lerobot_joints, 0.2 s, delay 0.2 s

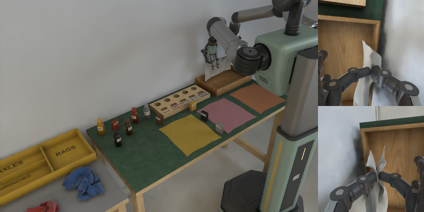R joints 105 16 -127 62 -58 21 -48, 719 -186 172, 18 3 -98, -97 -14 -18, 0, tips 0 1 143, 23 78 145, 0 19 144, -23 78 145. L joints 103 -7 -125 52 -64 22 -19, 692 8 176, 18 4 -98, 97 14 18, 0, tips 0 9 144, 23 -78 145, 0 -7 141, -23 -78 145. Torso joints 773. Base. Camera -824 1104 1083, 75 -34 -57, -45 -89 -6
{"right_j1.pos": 104.7, "right_j2.pos": 16.2, "right_j3.pos": -127.3, "right_j4.pos": 61.9, "right_j5.pos": -57.8, "right_j6.pos": 20.8, "right_j7.pos": -47.6, "right_grip.pos": 0, "right_thumb_x.pos": 0.0, "right_thumb_y.pos": 1.4, "right_thumb_z.pos": 142.5, "right_index_x.pos": 23.0, "right_index_y.pos": 77.7, "right_index_z.pos": 145.5, "right_middle_x.pos": 0.0, "right_middle_y.pos": 18.8, "right_middle_z.pos": 143.7, "right_ring_x.pos": -23.0, "right_ring_y.pos": 78.2, "right_ring_z.pos": 145.2, "left_j1.pos": 102.9, "left_j2.pos": -6.6, "left_j3.pos": -125.1, "left_j4.pos": 51.9, "left_j5.pos": -64.1, "left_j6.pos": 22.0, "left_j7.pos": -18.9, "left_grip.pos": 0, "left_thumb_x.pos": 0.0, "left_thumb_y.pos": 8.7, "left_thumb_z.pos": 144.1, "left_index_x.pos": 23.0, "left_index_y.pos": -77.6, "left_index_z.pos": 144.9, "left_middle_x.pos": 0.0, "left_middle_y.pos": -7.2, "left_middle_z.pos": 140.5, "left_ring_x.pos": -23.0, "left_ring_y.pos": -77.7, "left_ring_z.pos": 144.9, "t1.pos": 773.4, "forward.pos": 0.0, "left.pos": 0.0, "turn_left.pos": 0.0}

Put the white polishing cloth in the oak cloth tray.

{"right_j1.pos": 103.7, "right_j2.pos": 15.9, "right_j3.pos": -127.4, "right_j4.pos": 61.2, "right_j5.pos": -57.1, "right_j6.pos": 20.5, "right_j7.pos": -47.6, "right_grip.pos": 0, "right_thumb_x.pos": 0.0, "right_thumb_y.pos": 28.0, "right_thumb_z.pos": 122.8, "right_index_x.pos": 23.0, "right_index_y.pos": 77.5, "right_index_z.pos": 145.6, "right_middle_x.pos": 0.0, "right_middle_y.pos": -21.3, "right_middle_z.pos": 120.2, "right_ring_x.pos": -23.0, "right_ring_y.pos": 78.2, "right_ring_z.pos": 145.2, "left_j1.pos": 102.2, "left_j2.pos": -6.1, "left_j3.pos": -125.0, "left_j4.pos": 52.7, "left_j5.pos": -63.6, "left_j6.pos": 21.0, "left_j7.pos": -18.5, "left_grip.pos": 0, "left_thumb_x.pos": 0.0, "left_thumb_y.pos": -20.8, "left_thumb_z.pos": 124.7, "left_index_x.pos": 23.0, "left_index_y.pos": -78.0, "left_index_z.pos": 144.8, "left_middle_x.pos": 0.0, "left_middle_y.pos": 25.8, "left_middle_z.pos": 119.3, "left_ring_x.pos": -23.0, "left_ring_y.pos": -77.4, "left_ring_z.pos": 145.0, "t1.pos": 773.4, "forward.pos": 0.0, "left.pos": 0.0, "turn_left.pos": 0.0}
